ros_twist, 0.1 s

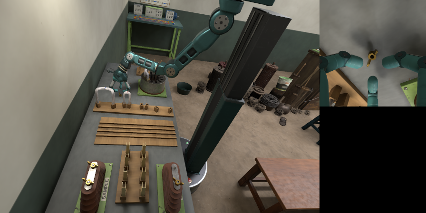R 562 -29 44, 0 0 -100, -75 -66 0, 36, tips 0 -26 136, 23 13 136, -23 13 137. Base. Camera 299 848 699, -2 -77 -64, -98 -10 16

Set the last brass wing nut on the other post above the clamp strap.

twist: {linear: {x: 0.000, y: 0.001, z: -0.109}, angular: {x: 0.00, y: 0.00, z: 0.00}}
gripper: {position: 0.036}
thumb: {thumb_x: 0.000, thumb_y: 0.000, thumb_z: 0.000}
index: {index_x: 0.000, index_y: 0.000, index_z: 0.000}
middle: {middle_x: 0.000, middle_y: 0.000, middle_z: 0.000}
cmd_vel: {linear: {x: 0.000, y: 0.000}, angular: {z: 0.00}}
